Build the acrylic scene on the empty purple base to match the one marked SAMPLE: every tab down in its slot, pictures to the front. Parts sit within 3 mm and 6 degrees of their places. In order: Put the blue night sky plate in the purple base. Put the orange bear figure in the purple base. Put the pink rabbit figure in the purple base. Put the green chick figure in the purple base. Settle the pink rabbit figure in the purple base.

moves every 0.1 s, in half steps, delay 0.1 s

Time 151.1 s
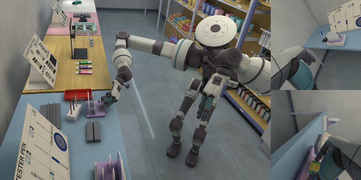C533 R463708525420556477525497403023t523528653i522586654m509556578e486656674 L594647450500600499550501587119t522514652i530370654m506370654e714638460

R500500498506500502500
R502504500m500500501
R502506500t501517497
R500508500
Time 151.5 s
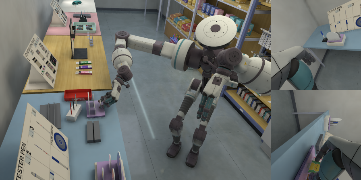C533 R463708525420556480525501403023t523527653i522586654m509556578e486655672 L594647450500600499550501587119t522514652i530370654m506370654e714638460

R500508500
R500510500
R500508500
R500506500
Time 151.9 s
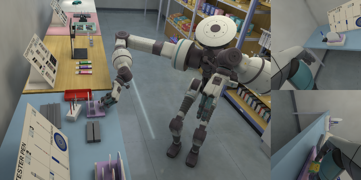C533 R463710525420556480525501403023t522527653i522586654m509556578e486655672 L594647450500600499550501587119t522514652i530370654m506370654e714638460

hold
Rt503520496i502482496
Rt504524494i504478494
Rt504528493i504474492
